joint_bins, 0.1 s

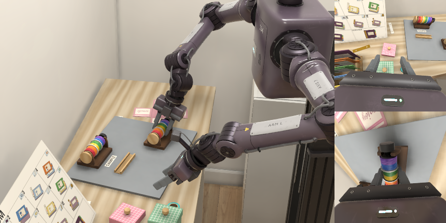R joints 46 56 -80 112 -52 -45 61, 429 -193 58, 35 1 -94, -85 42 -31, 40. L joints 79 96 -112 128 -16 -13 -103, 447 287 191, 63 -31 -71, -44 -90 0, 58. Torso joints 825. Base. Camera 518 1576 1171, -5 -86 -50, -100 6 1

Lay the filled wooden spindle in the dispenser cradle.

128 128 128 128 128 128 128 130 128 128 128 128 128 128 128 135 128 128 128 128
